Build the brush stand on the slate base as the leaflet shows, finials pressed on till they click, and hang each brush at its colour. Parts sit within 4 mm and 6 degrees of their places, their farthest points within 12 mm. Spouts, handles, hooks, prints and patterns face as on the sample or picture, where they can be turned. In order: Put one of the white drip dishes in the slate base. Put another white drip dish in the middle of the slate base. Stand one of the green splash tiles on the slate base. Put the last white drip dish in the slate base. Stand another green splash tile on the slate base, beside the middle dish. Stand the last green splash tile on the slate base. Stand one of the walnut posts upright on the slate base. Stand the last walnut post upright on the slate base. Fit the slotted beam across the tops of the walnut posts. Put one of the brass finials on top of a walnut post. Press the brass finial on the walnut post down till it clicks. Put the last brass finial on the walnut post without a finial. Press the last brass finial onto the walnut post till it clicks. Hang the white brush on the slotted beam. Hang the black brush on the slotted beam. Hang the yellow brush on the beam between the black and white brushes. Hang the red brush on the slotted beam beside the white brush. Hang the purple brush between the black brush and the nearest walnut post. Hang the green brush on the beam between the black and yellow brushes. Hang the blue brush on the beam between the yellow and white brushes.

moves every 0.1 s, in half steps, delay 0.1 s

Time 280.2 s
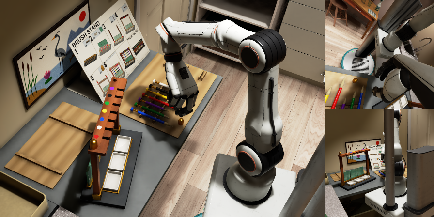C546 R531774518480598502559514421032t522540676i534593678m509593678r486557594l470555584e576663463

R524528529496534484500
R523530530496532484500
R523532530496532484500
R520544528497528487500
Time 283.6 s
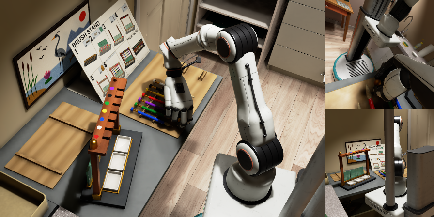C546 R538805529500600501526501403021t522544676i534586678m509587678r486557594l470555584e565677489

Rt499503500i499496500m500495500
Rt499499500i499496500m500500499
Rt500501500i499501500m500499499
Rt501513496i499497498m499494497r500500498l500501499
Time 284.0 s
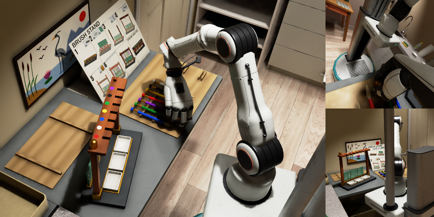C546 R538805529500600501526501403016t521545677i534581678m509583678r486557594l470555584e565677489

Rt502522493i498493497m499490496r500500496l501500496
Rt502521493i499491497m499489496r500500496l501501496
R500490498i498491497r500500496l501501496
R500472498r500500496l501501496
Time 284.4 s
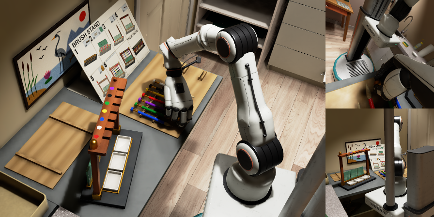C546 R538805529500600501526501403013t522548676i533581677m509582678r486557590l470556581e565677489

R499450496501498502500i498491497r500500496
R497430497501492506500r499501496l500500497
R493432496499486514500t501521493i498490496m500488494r499501496l500500497
R488452497499478520500t501524492i498488496m500487494r499501496l500501497
